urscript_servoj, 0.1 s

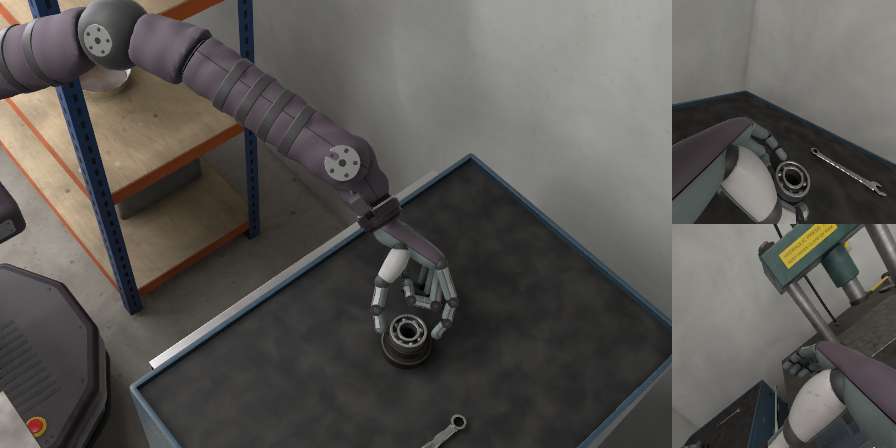R joints 47 -18 34 147 129 44 -75, 478 -89 188, 52 83 -22, 85 -51 7, 114, tips 15 -24 137, 21 109 141, 4 109 141, -13 110 136, -28 111 118. L joints 34 43 12 56 23 24 5, 789 525 50, 55 -55 -62, -71 -70 0, 40, tips 15 -3 140, 14 -80 141, 7 -35 75, -9 -32 66, -22 -32 59. Torso joints 509. Camera 1091 52 1048, -41 41 -81, 65 76 6
servoj([0.8285, -0.3220, 0.6016, 2.5613, 2.2448, 0.7669, -1.3076]) # right
rq_move(0) # right
set_thumb([0.015, -0.024, 0.137]) # right
set_index([0.021, 0.109, 0.141]) # right
set_middle([0.004, 0.109, 0.141]) # right
set_ring([-0.013, 0.110, 0.136]) # right
set_little([-0.028, 0.111, 0.118]) # right
servoj([0.5953, 0.7476, 0.2137, 0.9840, 0.4093, 0.4125, 0.0897]) # left
rq_move(166) # left
set_thumb([0.015, -0.003, 0.140]) # left
set_index([0.014, -0.080, 0.141]) # left
set_middle([0.007, -0.035, 0.075]) # left
set_ring([-0.009, -0.032, 0.066]) # left
set_little([-0.022, -0.032, 0.059]) # left
set_torso([0.509])

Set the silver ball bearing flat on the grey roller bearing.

servoj([0.5968, 0.7304, 0.2097, 0.9874, 0.4081, 0.4259, 0.0965]) # left
rq_move(118) # left
set_thumb([0.015, 0.012, 0.140]) # left
set_index([0.014, -0.096, 0.141]) # left
set_middle([0.007, -0.035, 0.079]) # left
set_ring([-0.009, -0.033, 0.069]) # left
set_little([-0.022, -0.032, 0.062]) # left
